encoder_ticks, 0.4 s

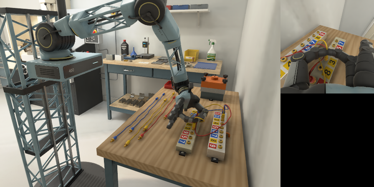R joints 4 71 35 100 75 -98 71, 746 12 949, 36 -86 -35, -92 -38 -2, 0, tips 0 -11 157, 30 109 170, 0 6 159, -30 109 170. Torso joints 650. Base. Camera 775 -762 1350, -32 88 -35, 94 34 0
2091,2859,2445,3189,2897,931,2859,0,0,-11,157,30,109,170,0,6,159,-30,109,170,650,0,0,2048

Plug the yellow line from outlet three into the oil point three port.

2082,2883,2435,3167,2891,935,2860,0,0,6,146,30,101,174,0,-21,139,-30,102,173,649,0,0,2048
